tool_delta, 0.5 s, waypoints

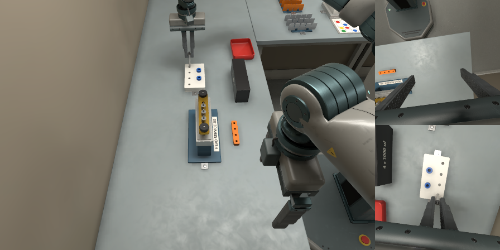R -27 637 856, 0 100 0, -100 0 1, 13. L 146 482 203, 0 100 0, -1 0 -100, 128. Base. Camera 729, -4 79 61, 100 5 0

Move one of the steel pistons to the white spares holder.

R502502522500500500487 L500500500 B500500500
